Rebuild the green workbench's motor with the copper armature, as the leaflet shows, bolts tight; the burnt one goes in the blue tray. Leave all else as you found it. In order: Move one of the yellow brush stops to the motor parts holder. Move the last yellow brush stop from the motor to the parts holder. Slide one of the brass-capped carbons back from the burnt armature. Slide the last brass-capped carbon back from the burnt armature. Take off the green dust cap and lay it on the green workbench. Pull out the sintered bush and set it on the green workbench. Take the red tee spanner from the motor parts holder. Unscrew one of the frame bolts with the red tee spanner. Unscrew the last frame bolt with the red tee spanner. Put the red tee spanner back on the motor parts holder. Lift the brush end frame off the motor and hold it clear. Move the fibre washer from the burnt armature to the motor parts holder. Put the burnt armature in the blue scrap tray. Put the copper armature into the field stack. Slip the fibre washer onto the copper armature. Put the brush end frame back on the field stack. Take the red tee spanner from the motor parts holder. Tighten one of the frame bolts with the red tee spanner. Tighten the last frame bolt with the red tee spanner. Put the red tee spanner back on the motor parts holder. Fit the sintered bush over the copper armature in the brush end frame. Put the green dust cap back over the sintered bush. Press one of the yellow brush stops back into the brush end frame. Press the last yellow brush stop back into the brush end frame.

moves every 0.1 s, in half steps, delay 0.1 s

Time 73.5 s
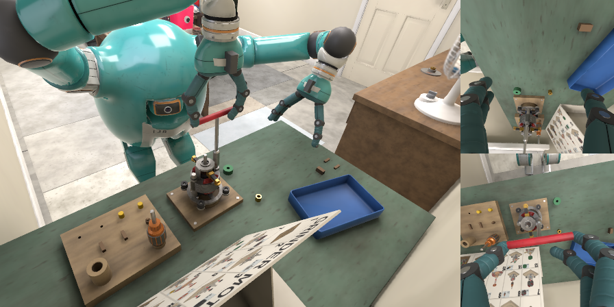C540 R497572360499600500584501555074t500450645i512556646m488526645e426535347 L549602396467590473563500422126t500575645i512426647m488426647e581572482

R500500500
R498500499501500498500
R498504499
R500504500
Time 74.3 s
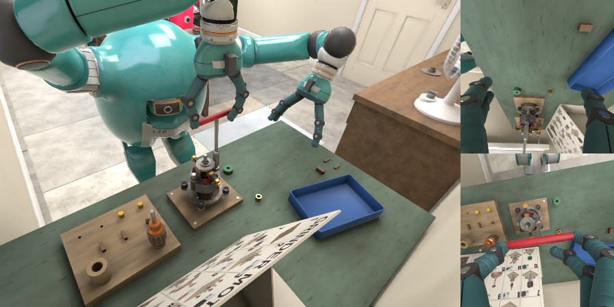C540 R497573360500600500584500555074t500450645i512556646m488526645e426536346 L549602396467590473563500422126t500575645i512426647m488426647e581572482

R504510501500456500500e503506497
R506510500499414502500e510514495
R506508500497396501500e513522492
R506508502498392499500e513522492
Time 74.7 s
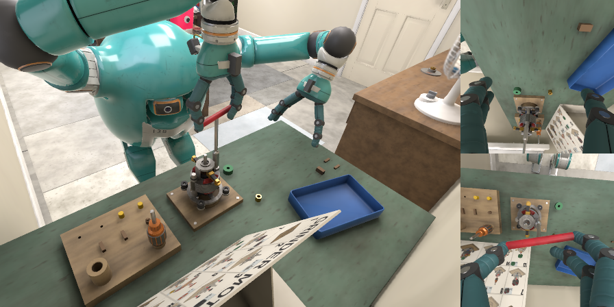C540 R497574361500600501562499579074t500450645i512556646m488526645e427537346 L549602396467590473563500422126t500575645i512426647m488426647e581572482

R505508504498392499500e510516495
R503508505497398501500t500522498i500467498e506504500
R501508503499436502500e502500501
R502508501e500500500
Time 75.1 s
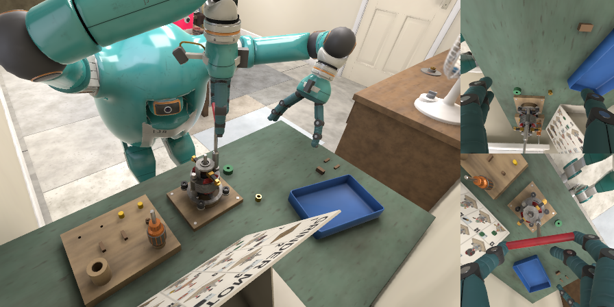C540 R498574361500600500488500599074t500450645i512557646m488526645e429539345 L548602396467590473563500422126t500575645i512426647m488426647e581572482

R502508501500496500500
hold
hold
R500500500
